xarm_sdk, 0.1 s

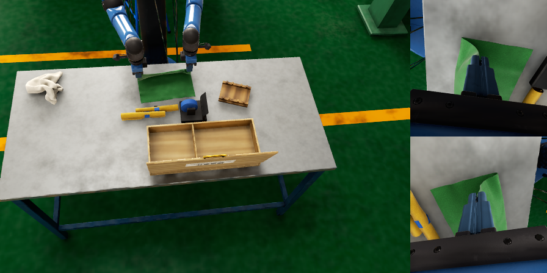R 447 -117 961, -11 0 -99, -99 0 11, 2. L 424 136 944, 0 1 -100, 100 0 0, 2. Base. Camera 1534 -88 2312, -46 15 -88, 18 98 8
right.set_servo_cartesian([447.1, -117.4, 961.3, 173.6, -0.1, -90.2])
right.set_gripper_position(16)
left.set_servo_cartesian([423.9, 135.6, 943.9, -179.9, -0.3, 89.9])
left.set_gripper_position(14)
base.move(0.0, 0.0, 0.0)

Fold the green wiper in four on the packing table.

right.set_servo_cartesian([469.8, -115.5, 947.9, 170.4, -0.2, -90.2])
right.set_gripper_position(0)
left.set_servo_cartesian([440.8, 136.8, 934.6, -178.1, -0.4, 89.9])
left.set_gripper_position(0)
base.move(0.1, 0.1, 0.0)
